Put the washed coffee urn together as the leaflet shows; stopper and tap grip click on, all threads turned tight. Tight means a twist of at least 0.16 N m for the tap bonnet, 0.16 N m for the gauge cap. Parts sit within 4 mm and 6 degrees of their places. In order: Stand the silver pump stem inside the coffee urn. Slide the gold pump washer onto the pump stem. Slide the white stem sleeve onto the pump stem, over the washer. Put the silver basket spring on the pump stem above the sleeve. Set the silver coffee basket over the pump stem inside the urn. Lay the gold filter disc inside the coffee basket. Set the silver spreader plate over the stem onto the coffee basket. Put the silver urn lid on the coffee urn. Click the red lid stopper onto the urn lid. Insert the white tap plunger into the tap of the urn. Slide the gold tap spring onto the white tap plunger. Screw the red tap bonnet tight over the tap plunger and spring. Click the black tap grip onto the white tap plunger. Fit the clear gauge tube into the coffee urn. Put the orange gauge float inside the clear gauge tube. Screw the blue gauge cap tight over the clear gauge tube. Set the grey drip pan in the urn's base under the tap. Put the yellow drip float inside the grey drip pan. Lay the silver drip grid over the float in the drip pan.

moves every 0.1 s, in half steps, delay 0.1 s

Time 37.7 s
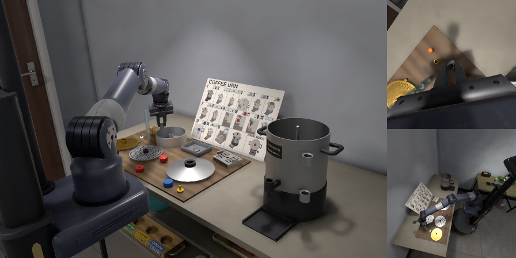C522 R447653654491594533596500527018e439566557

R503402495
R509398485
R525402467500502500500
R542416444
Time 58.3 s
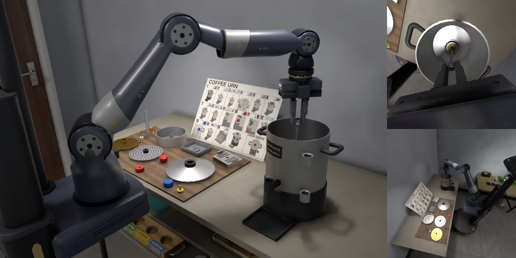C522 R570595496500600500600500502018e488524481

R498540499
R498550499
R498558499
R498558499
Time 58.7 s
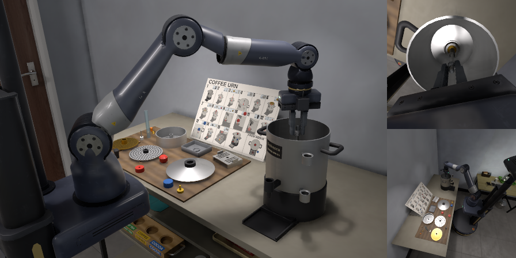C522 R570605496500600500600500502018e489525481

R498554500
R498540500
R498526499
R498510499
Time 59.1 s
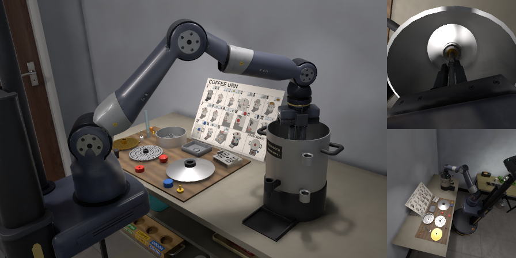C522 R570616496500600500600500502018e492528482

hold
R498498500
hold
R498498499500500500515
hold
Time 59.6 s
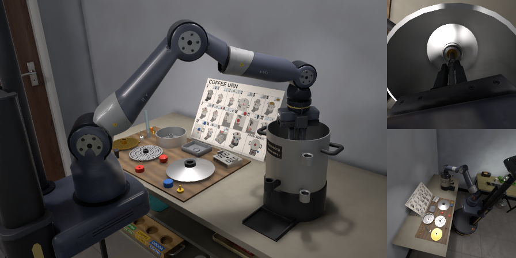C522 R570617496500600500600500502019e492528482

hold
hold
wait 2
R498466500
R500432500
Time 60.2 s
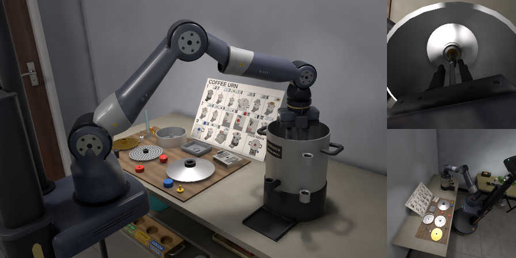C522 R570617495500600500600500502033e492528482

R498406500
R498396500
R491396506
R482410519502500500508
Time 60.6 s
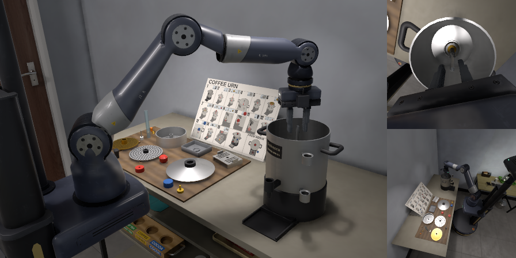C522 R570598496500600500600500502033e488524481

R460456545
R441506568
R431528581
R430530583
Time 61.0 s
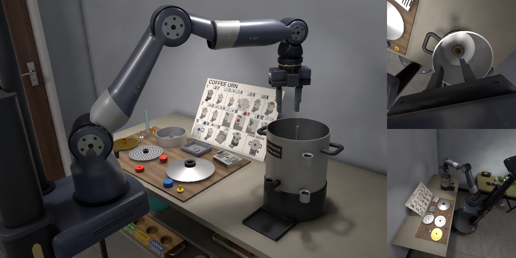C522 R562588505500600501600500502041e481518484

R431530581
R429530579500500500500
R429530579
R429530581500500500500
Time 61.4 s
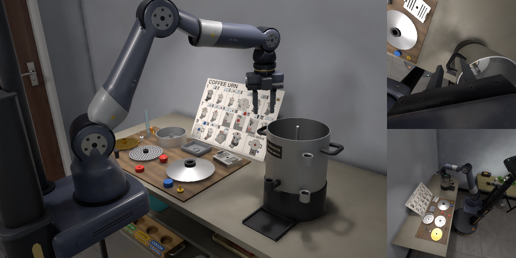C522 R548595523500600501600500502041e473514490

R431528581
R431528581
R433528578
R431530579
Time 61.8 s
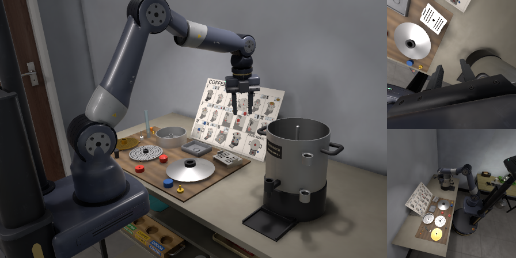C522 R531603543500600500600500502041e466512499

R429532581
R431530581
R433528578
R432528576
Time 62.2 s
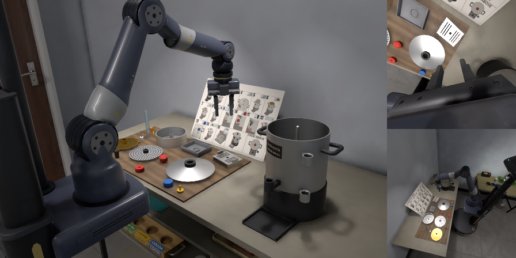C522 R516610561500600500600500502041e461514508

R429530581
R431530581
R433530578
R433530578
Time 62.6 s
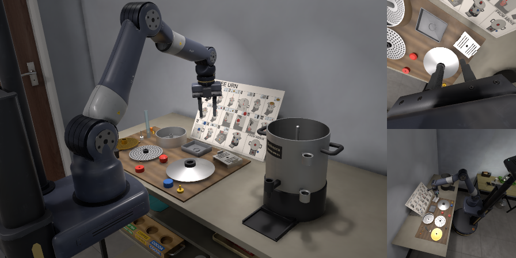C522 R501617579500600500600500502041e457519519

R433528578
R431528581
R433528578
R433530578
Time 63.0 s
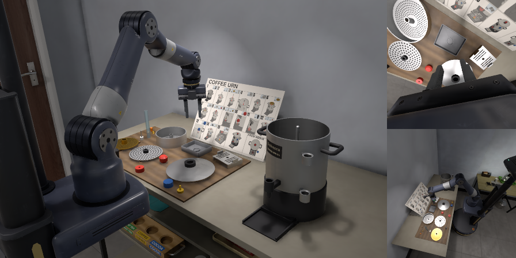C522 R488622595500600500600500502041e454525528

R433530578
R433530578
R431532579
R436536574
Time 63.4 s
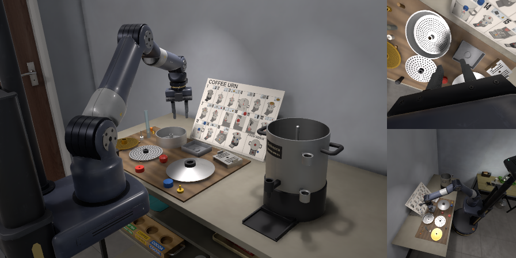C522 R473629613500600500600500502041e448535540

R447552560502500500500
R463566542
R481560523
R494546508
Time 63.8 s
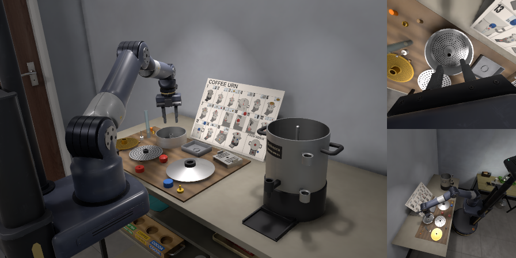C522 R461641627500600500600500502041e443550550

R500524498
hold
hold
hold
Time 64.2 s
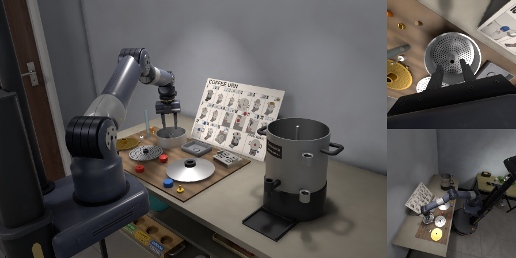C522 R460648628500600500600500502041e443554552

hold
hold
R503498495
hold
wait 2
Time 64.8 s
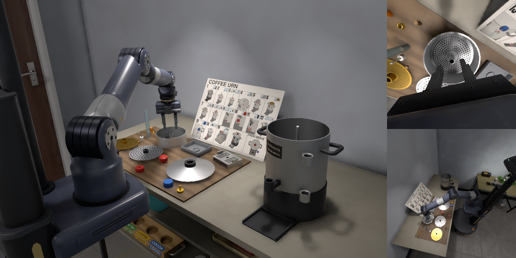C522 R461648628500600500600500502041e443554552

R501516496
R501536496
R501546496
R500542498500500500500
